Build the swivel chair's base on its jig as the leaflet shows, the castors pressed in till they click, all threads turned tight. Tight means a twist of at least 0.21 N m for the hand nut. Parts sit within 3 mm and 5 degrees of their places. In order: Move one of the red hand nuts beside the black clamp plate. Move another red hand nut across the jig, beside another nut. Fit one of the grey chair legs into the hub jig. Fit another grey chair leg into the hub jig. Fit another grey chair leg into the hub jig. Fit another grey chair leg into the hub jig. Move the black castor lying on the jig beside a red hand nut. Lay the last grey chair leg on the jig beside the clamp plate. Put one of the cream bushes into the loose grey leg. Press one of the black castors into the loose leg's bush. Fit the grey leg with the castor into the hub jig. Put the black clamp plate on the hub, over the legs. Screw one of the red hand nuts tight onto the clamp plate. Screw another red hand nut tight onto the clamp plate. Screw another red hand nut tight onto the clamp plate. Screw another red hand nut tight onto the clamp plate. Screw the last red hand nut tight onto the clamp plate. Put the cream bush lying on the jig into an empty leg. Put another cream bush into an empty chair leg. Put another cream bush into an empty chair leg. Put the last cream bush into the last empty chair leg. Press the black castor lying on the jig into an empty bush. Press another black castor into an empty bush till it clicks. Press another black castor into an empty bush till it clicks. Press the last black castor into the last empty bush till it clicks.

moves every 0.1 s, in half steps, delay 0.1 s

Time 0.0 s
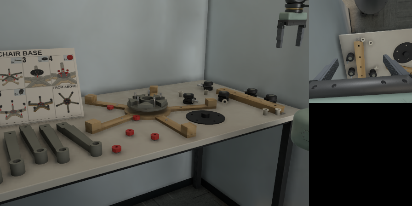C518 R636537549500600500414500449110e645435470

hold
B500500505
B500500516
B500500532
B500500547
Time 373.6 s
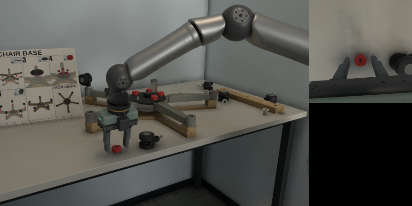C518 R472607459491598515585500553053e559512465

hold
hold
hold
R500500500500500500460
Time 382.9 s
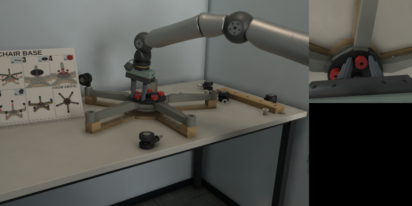C518 R485590544489599513405485527039e569516491

R500500500512396486500
R500500500512398486500e510504516
R500500500512398486500
R502500501512398486500
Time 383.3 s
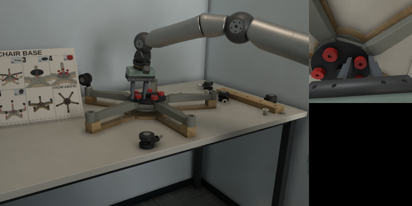C518 R485590544488598513414496449039e570516494

R498500499512396486500
R500500500512396486500
R502500501512398486500
R500500500512398486500
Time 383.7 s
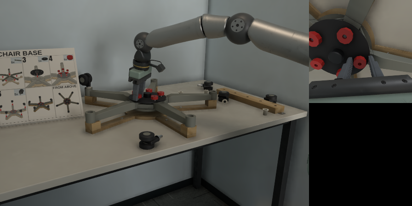C518 R485590544489599513467508406039e571517496

R500500500512396486500
R500500500512398486500
R500500500512398486500
R500500500512396486500
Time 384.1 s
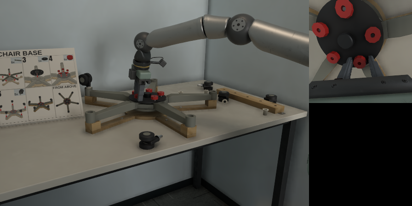C518 R485590544489599513553517417039e572518498

R500500500512396486500
R500502500512398489500
R499500502512398489500
R502500501512396486500
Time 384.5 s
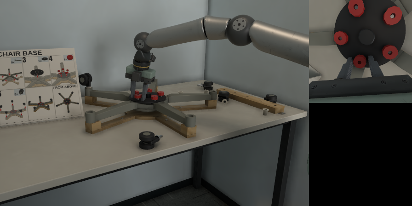C518 R485590544488598513597514482039e574518500

R498502499512396486500
R499500502512404489500
R502498501507442492500
R501500498503480497500
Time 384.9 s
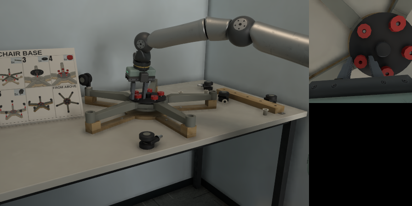C518 R485590544488598513585504552039e574519501

R498500499
R500500500500502500461
hold
R500500500500500500500
